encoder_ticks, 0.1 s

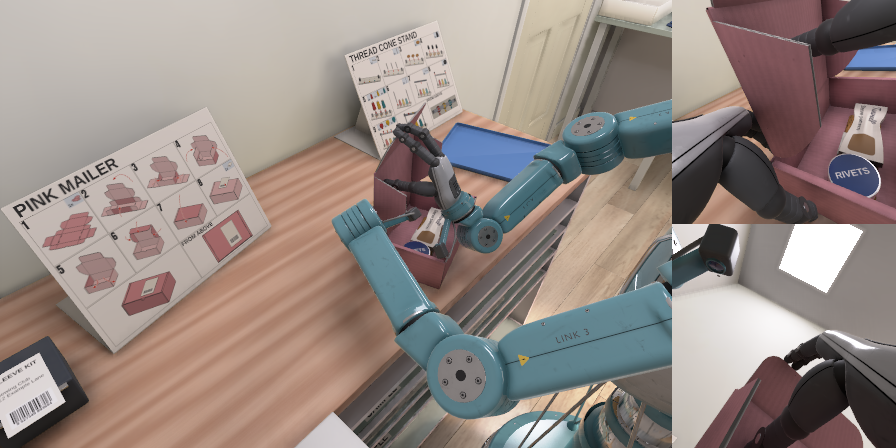R joints 67 -5 -109 60 -71 -90 129, 573 104 243, 96 25 12, -12 -3 99, 96, tips 15 -12 123, 21 106 124, 4 107 125. L joints 45 31 -35 80 71 -61 3, 557 145 69, -19 -43 -88, -90 43 -1, 73, tips 15 -2 124, 21 -91 125, 4 -90 125. Torso joints 327. Base. Camera 175 703 698, 51 -56 -65, -74 -67 0
2806,1986,809,2731,1239,1024,3512,96,15,-12,123,21,106,124,4,107,125,2555,2399,1646,2960,2852,1355,2078,73,15,-2,124,21,-91,125,4,-90,125,327,0,0,2048

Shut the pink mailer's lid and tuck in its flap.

2807,1973,815,2683,1240,1043,3543,96,15,-11,123,21,106,124,4,106,125,2582,2377,1643,2908,2858,1354,2052,73,15,-3,124,21,-91,125,4,-91,125,327,-12,0,2048
